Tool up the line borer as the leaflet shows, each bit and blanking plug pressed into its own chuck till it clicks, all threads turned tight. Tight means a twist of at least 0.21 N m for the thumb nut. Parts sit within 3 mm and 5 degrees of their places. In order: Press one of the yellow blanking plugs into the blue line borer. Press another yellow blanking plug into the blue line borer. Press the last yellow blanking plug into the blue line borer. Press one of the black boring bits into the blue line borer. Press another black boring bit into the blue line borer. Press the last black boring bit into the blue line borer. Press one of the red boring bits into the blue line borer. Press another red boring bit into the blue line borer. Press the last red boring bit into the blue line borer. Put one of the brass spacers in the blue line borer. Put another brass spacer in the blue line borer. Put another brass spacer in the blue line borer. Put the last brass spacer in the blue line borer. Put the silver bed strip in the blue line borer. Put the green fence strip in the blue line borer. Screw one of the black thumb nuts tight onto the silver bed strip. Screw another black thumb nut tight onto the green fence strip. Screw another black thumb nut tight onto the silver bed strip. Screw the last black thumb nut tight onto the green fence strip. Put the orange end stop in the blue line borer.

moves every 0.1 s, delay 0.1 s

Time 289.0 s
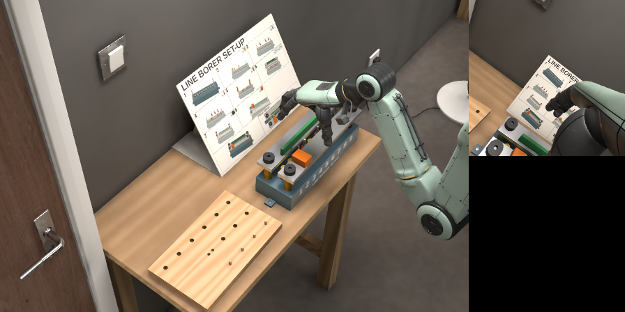C547 R543793546489599506421487560115t519487648i531625649m509626650r486548580e619800483

hold
hold
hold
hold
hold
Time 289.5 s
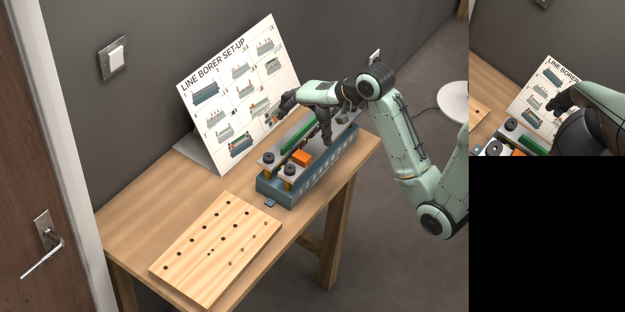C547 R542793546489599506421488560115t519487648i531625649m509626650r486548580e618800484

hold
hold
hold
hold
hold
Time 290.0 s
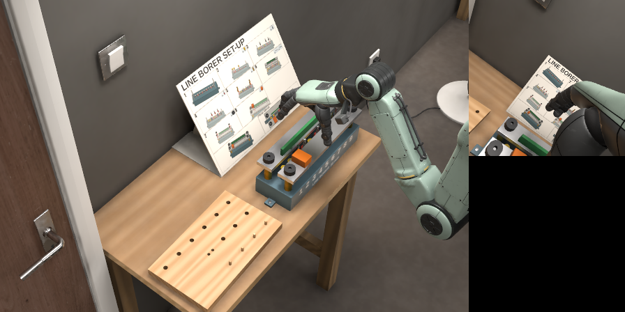C547 R542793546489599506421487560115t519487648i531625649m509626650r486548580e618800484

done
